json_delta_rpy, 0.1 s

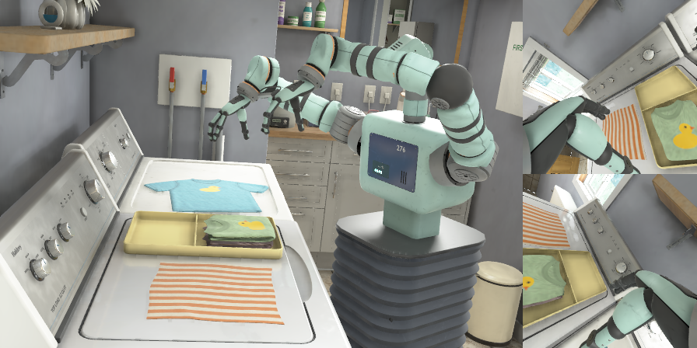R 501 -203 235, 0 0 -100, 100 0 0, 81, tips 13 -10 103, 18 89 104, 3 90 105. L 498 38 307, 0 0 -100, -100 0 0, 81, tips 13 10 103, 18 -89 104, 3 -90 105. Base. Camera 1215 1078 529, -52 -81 -26, -85 52 8

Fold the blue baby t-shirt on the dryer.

{"base": {"forward": -8.6, "left": -16.4, "turn_left": -2.9}}
